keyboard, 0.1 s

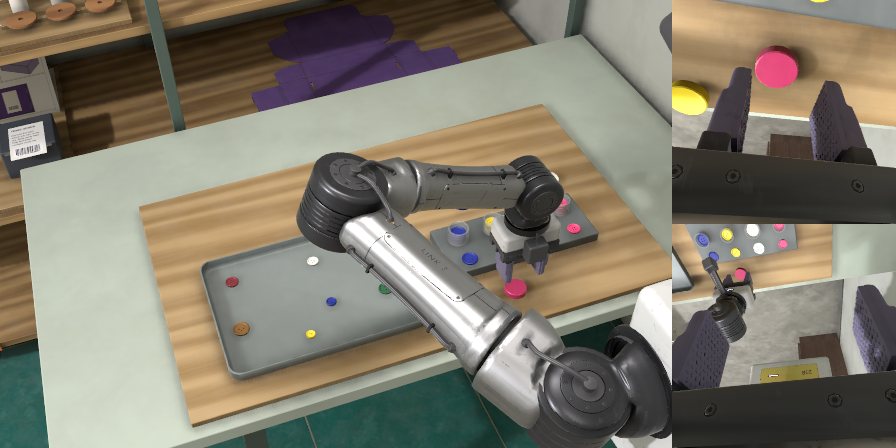R 342 664 1155, 0 100 0, 95 0 32, 94. L 244 1061 941, 0 100 0, 96 0 28, 46. Base. Camera 1949, -4 71 70, 100 5 0

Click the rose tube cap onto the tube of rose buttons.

L> f5 s1
